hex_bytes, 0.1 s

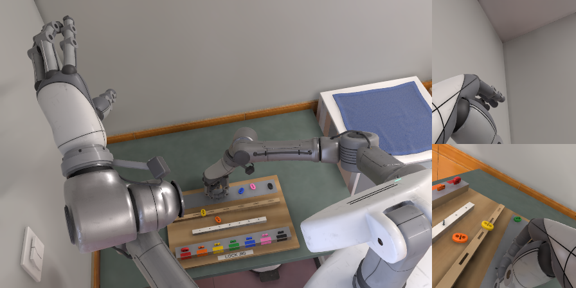R -84 1219 803, 3 98 -17, -99 0 -17, 0, tips 19 46 122, 20 56 123, 7 49 68, -11 47 60. L -213 383 494, -4 17 98, 37 92 -14, 104, tips 9 10 133, 25 -112 135, 6 -113 135, -11 -113 131. Base. Camera 1235, -6 76 65, 100 8 0

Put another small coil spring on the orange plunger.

8077FC7F4800800800FFF7F97CC8207F382C8208007FB7F2800800800800800800800800800000800800800800800800800800800800800800800800800
